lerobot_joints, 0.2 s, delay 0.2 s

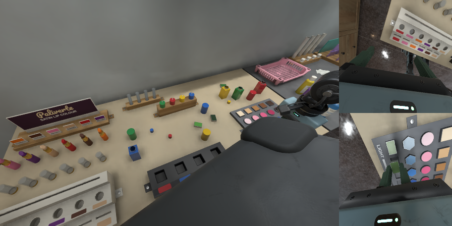R joints 106 127 -93 132 -93 72 -75, 201 -539 832, 2 0 -100, 98 -17 1, 21. L joints 26 102 20 135 -71 93 -133, 335 369 978, 0 0 -100, 0 -100 0, 110. Torso joints 357. Base. Head -32 50. Camera 196 -41 1254, 55 -34 -77, -53 -85 0
{"right_j1.pos": 105.6, "right_j2.pos": 126.8, "right_j3.pos": -92.8, "right_j4.pos": 131.7, "right_j5.pos": -93.1, "right_j6.pos": 72.1, "right_j7.pos": -74.9, "right_grip.pos": 19, "left_j1.pos": 26.4, "left_j2.pos": 101.6, "left_j3.pos": 19.7, "left_j4.pos": 134.6, "left_j5.pos": -71.0, "left_j6.pos": 92.6, "left_j7.pos": -132.5, "left_grip.pos": 100, "t1.pos": 357.1, "forward.pos": 0.0, "left.pos": 0.0, "turn_left.pos": 0.0, "pan.pos": -32.1, "tilt.pos": 50.0}

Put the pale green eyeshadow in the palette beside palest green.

{"right_j1.pos": 105.4, "right_j2.pos": 126.6, "right_j3.pos": -93.5, "right_j4.pos": 131.6, "right_j5.pos": -93.8, "right_j6.pos": 71.3, "right_j7.pos": -74.5, "right_grip.pos": 17, "left_j1.pos": 26.4, "left_j2.pos": 101.6, "left_j3.pos": 19.7, "left_j4.pos": 134.6, "left_j5.pos": -71.0, "left_j6.pos": 92.6, "left_j7.pos": -132.5, "left_grip.pos": 100, "t1.pos": 357.1, "forward.pos": 0.0, "left.pos": 0.0, "turn_left.pos": 0.0, "pan.pos": -32.0, "tilt.pos": 50.0}
